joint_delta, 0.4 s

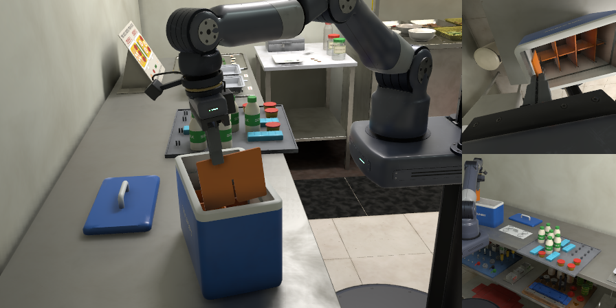R joints -39 62 26 3 98 27, 540 399 274, -11 -2 -99, 20 -98 0, 2. Torso joints 582. Base. Camera 542 1224 629, -3 -92 -39, -100 5 -4

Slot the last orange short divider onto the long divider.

R501511521501470497498 B500500500
